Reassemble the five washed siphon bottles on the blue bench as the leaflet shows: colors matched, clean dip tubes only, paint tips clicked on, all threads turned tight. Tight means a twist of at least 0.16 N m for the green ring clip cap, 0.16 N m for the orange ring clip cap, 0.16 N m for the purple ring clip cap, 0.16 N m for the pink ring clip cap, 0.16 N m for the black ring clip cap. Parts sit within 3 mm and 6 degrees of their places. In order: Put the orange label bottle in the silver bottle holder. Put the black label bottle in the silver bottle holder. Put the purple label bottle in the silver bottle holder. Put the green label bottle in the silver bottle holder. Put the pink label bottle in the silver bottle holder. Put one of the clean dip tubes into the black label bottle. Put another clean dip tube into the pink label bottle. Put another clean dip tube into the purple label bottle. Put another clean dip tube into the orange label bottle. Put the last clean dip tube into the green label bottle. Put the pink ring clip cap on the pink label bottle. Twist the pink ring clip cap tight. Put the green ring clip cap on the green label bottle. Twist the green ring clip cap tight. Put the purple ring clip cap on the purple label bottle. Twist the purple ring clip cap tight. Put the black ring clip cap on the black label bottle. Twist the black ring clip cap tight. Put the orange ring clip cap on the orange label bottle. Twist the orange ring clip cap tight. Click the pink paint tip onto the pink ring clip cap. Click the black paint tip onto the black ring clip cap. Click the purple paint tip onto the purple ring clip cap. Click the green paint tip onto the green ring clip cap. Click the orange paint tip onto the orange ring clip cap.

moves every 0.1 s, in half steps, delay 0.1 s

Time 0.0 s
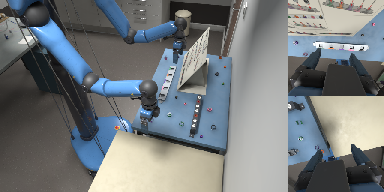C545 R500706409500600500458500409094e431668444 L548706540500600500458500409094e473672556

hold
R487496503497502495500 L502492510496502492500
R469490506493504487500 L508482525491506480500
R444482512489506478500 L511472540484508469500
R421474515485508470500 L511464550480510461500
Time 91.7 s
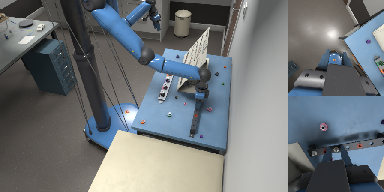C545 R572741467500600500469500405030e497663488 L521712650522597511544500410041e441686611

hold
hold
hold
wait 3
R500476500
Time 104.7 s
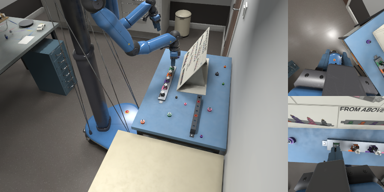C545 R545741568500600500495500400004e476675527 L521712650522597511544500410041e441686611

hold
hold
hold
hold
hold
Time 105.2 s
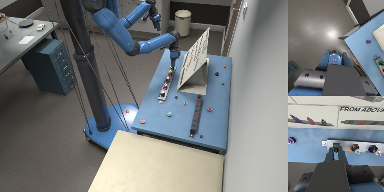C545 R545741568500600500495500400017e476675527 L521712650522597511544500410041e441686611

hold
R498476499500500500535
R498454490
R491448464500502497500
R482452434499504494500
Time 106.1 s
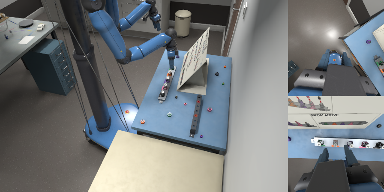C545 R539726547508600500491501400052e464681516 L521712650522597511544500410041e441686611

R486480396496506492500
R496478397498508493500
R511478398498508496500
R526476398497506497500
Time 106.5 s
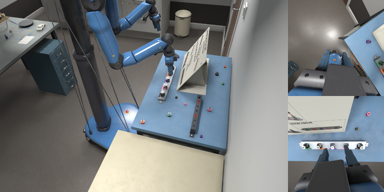C545 R537721525514599499486501401052e454685508 L521712650523597511544500410041e441686611

R541476402497506500500
R553478409499508502500
R564478418500508503500
R572478424501506506500
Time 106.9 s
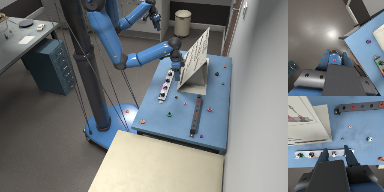C545 R547716504514599498481501402052e461683505 L521712650523597511544500410041e441686611

R575476430499506507500
R578478435499506507500
R582478437501506506500
R582478437502506507500
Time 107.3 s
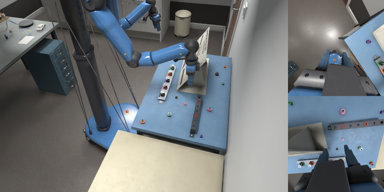C545 R564712489508600498476500403052e480676500 L521712650523597511544500410041e441686611

R579478438502506507500
R580478439501506506500
R575482445501506506500
R565488452502506504500
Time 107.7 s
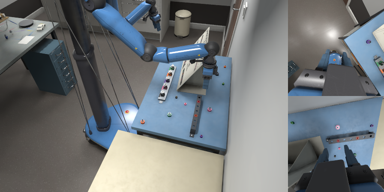C545 R584707474502600500471500404052e505656491 L521712650523597511544500410041e441686611

R546496465500504503500
R529504477
R514504489
R504500498500500500500
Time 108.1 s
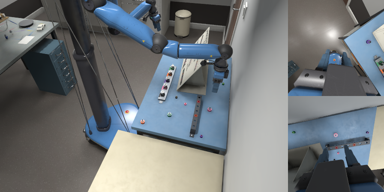C545 R591707468500600500470500405052e514644487 L521712650522597511544500410041e441686611

hold
hold
hold
hold
R500504500 L500502500
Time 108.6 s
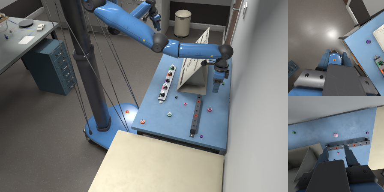C545 R592707468500600500470500405052e514644487 L521712650522597511544500410041e441686611

R500512500e498512499 L500512500e500510500
R500524500e498528499 L498524499e500526500
R500536500e498540499 L500536500e502538501
R500546500e500544500 L500546500e500542500
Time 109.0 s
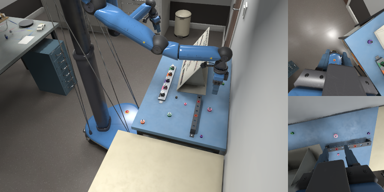C545 R591711468500600500470500405052e514646487 L521716650522597511544500410041e441688611

R500554500e500544500 L500554500e497542497
R500552500e500542500 L500550500e497542497
R500542500e500542500 L500542500e500542500
R500538500e498544499 L499540502e502542501
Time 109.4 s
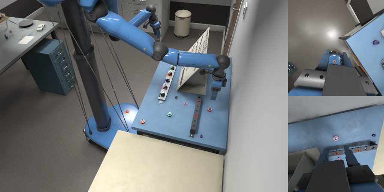C545 R592723468500600500470500405052e514656487 L521727650522597511544500410041e441698611

R500542500e498544499 L499542502e500542500
R500542500e498544499 L500542500e500542500
R500540500e498544499 L498542499e500542500
R500540500e498544499 L500540500e500542500
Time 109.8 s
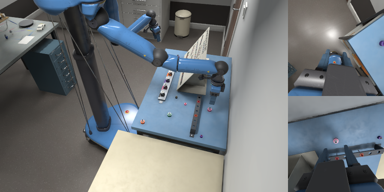C545 R592732468500600500470500405052e514665487 L521737650523597511544500410041e441708611

R500542500e500544500 L500540500e502542501
R500542500e500544500 L500542500e500542500
R500538500e497544500 L500538500e502542501
R500528500e497544500 L500528500e506542502
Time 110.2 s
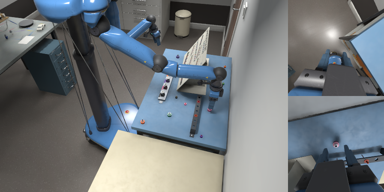C545 R592742468500600500470500405052e514675487 L521746650522597511544500410041e441717611

R500516500e497530500 L500516500e504526501
hold
hold
R497500500
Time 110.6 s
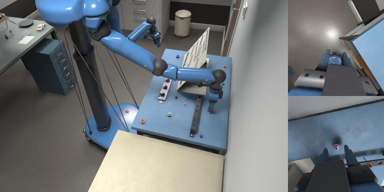C545 R592744468500600500470500405052e514681487 L521749650523597511544500410041e442723611

hold
hold
hold
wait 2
R500518500
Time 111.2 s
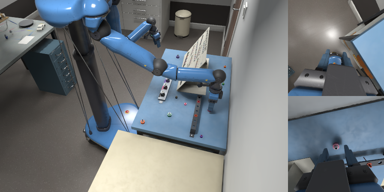C545 R591745468500600500470500405052e514681487 L521749650522597511544500410041e441723611

R500536500501502498500
R499538502
R500532500
R500518500
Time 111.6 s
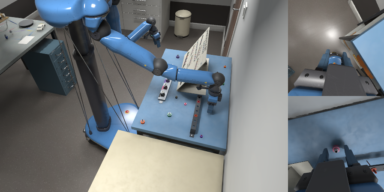C545 R591751469500600501469501405052e514681487 L521749650522597511544500410041e441723611

hold
hold
R498498499498500499460
R500500500500500500460
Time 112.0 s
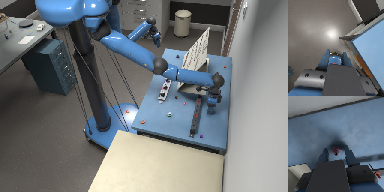C545 R592753469500600501469501405052e515680487 L521749650522597511544500410041e441723611

R499500502500500500460
R500498500500500500460
R500500500500500500472
R500500500
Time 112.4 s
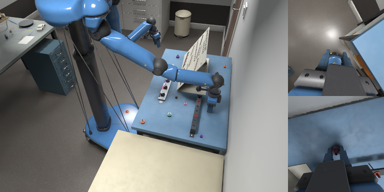C545 R591753468500600500469500405024e515680487 L521749650522597511544500410041e441723611

hold
hold
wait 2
R500496500 L500496500
R500488500e500486500 L500488500e500486500
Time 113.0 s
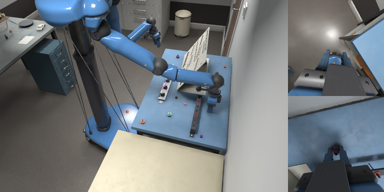C545 R591753469500600500469500405024e514680487 L521749650522597511544500410041e441723611

R500474500e500470500 L498474499e500472500
R500462500e500462500 L497464500e500462500
R497452500e499464502 L497454500e503460503
R497446500e497464500 L500446500e506460502
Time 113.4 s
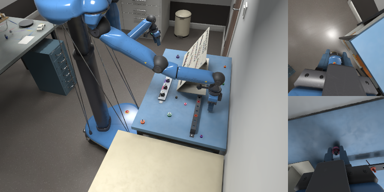C545 R592748468500600500469500405024e515675487 L521744650522597511544500410041e441718611

R497454500e500460500 L500452500e503460503
R500460500e500458500 L500460500e500460500
R500460500e502458501 L500462500e500460500
R500460500e500458500 L500460500e500460500
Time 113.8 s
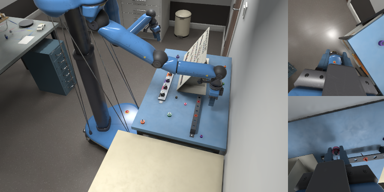C545 R591737469500600500469500405024e514667487 L521733650522597511544500410041e442709611

R500460500e500458500 L500460500e500460500
R500460500e500458500 L500462500e500460500
R500458500e500460500 L500460500e500460500
R500458500e500460500 L498458499e500460500
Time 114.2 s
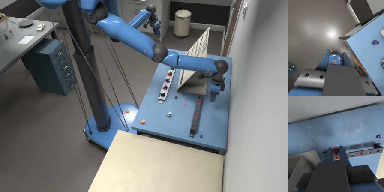C545 R591727468500600500469500405024e514655487 L521723650522597511544500410041e442698611

R500462500e500460500 L500460500e500460500
R500462500e500460500 L499462502e500460500
R499464502e500460500 L499464502e498460499
R497472500e503456500 L500472500e494460498
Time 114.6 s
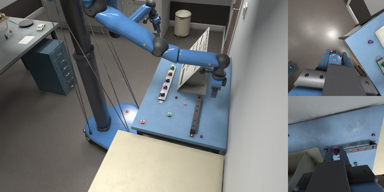C545 R592719468501600500469500405024e514649487 L521715650522597511544500410041e442691611

R498484499e503470500 L500486500e496474499
L498496499
R500500500
hold
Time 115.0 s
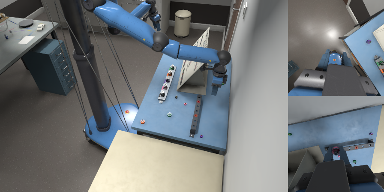C545 R591715468500600500469500405024e515642487 L521712650522597511544500410041e441685611

hold
hold
R481502511500486500500
R458508523500470500500
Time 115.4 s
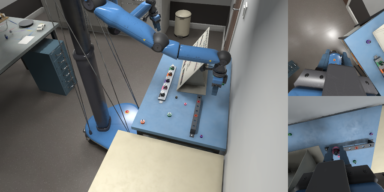C545 R591716468500600500469500405024e514643487 L521712650522597511544500410041e441686611

R434516534499454502500
R419520543499444502500
R411522546500438500500
R411522546502436501500
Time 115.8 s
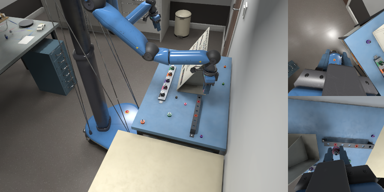C545 R579719475500600500500500400024e500661492 L521712650522597511544500410041e441686611

R410524548500436503500
R411524549499436502500
R414522552500436500500
R418522554502436501500
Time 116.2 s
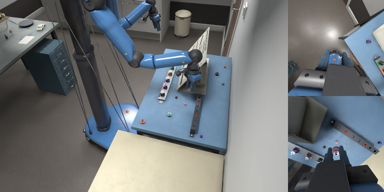C545 R557724487501600499553499415024e476678500 L521712650522597511544500410041e441686611

R421522557500436503500
R424522559500436503500
R432522566502436501500
R439522572500438500500
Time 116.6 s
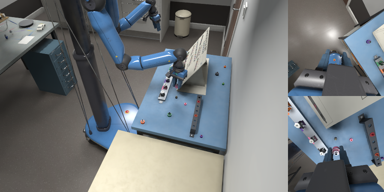C545 R539729500500600500587500451024e459683504 L521712650522597511544500410041e441685611

R449522569500444500500
R458524561502452501500
R471524546502466501500
R483520527500480500500
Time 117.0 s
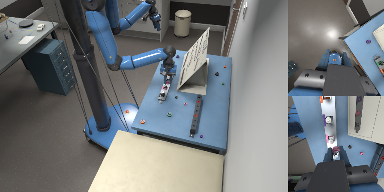C545 R530733513500600499599500486024e451685506 L521712650522597511544500410041e441685611

R494510513
R497504503502498501500
hold
hold
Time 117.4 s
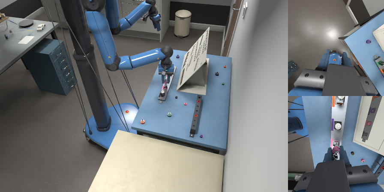C545 R527736517499600500600501495024e449685506 L521712650522597511544500410041e441685611

hold
R502510501500500497500
R503520500
R503524500
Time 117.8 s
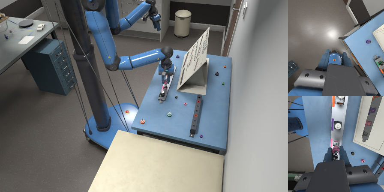C545 R527738517500600500600500495024e448685506 L521712650522597511544500410041e441686611

R503522500
R500512500
hold
hold
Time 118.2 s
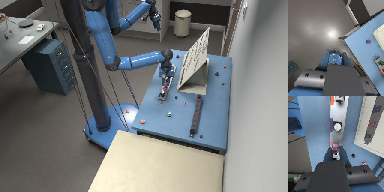C545 R528742517500600500600500495024e448685506 L521712650522597511544500410041e441686611

R501500498500548500500
R501502498500596500500
R503502500500612500500
R503502500500612500500
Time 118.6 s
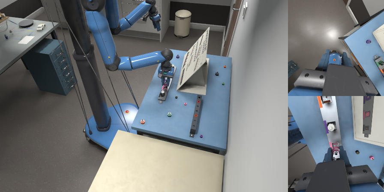C545 R528742517500600500587500451024e449685506 L520712650523597511544500410041e441685611

R503502500500612500500
R501502498500614497500
R500502500500614497500
R503502500500612500500
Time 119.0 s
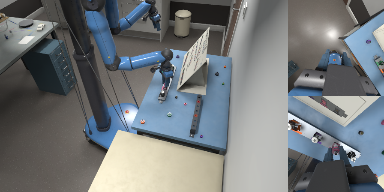C545 R528742517500600500530500404024e448685506 L521712650523597511544500410041e441685611

R503502500500614500500
R503502500501614498500
R503502500501612498500
R503502500501612498500
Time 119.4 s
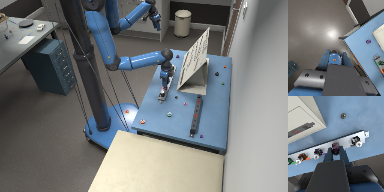C545 R528742517500600500446500416024e449685506 L520712650523597511544500410041e441685611

R503502500498614499500
R503502500498614499500
R501502498501612498500
R501502498501612498500
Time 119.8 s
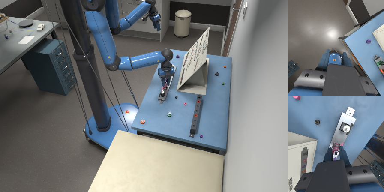C545 R528742517500600500400500497024e449685506 L521712650523597511544500410041e441685611

R503502500500614497500
R503502500498614499500
R503502500501612498500
R501502498501604498500
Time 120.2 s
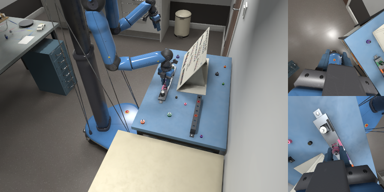C545 R528742517500600500433500574024e449685506 L520712650523597511544500410041e441685611

R501502498498566499500
R501502498498524499500
hold
hold
